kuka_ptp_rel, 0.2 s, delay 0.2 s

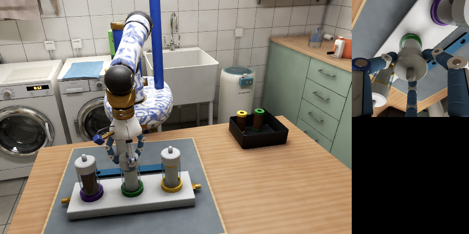R joints -20 45 -33 72 24 69 153, 624 9 1024, 1 0 -100, -97 -23 -1, 52, tips 0 -34 146, 33 13 146, -26 20 146. Torso joints 582. Base. Camera 1278 70 1507, -88 11 -47, 13 99 -2

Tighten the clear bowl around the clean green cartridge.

PTP_REL {A1 0.20, A2 -0.13, A3 0.38, A4 0.02, A5 -0.33, A6 -0.10, A7 -1.72}
GRIP(59.8)
SET_thumb({thumb_x 0.0, thumb_y -5.0, thumb_z 0.3})
SET_index({index_x 2.8, index_y 1.7, index_z 0.2})
SET_middle({middle_x -5.2, middle_y 2.3, middle_z 0.3})
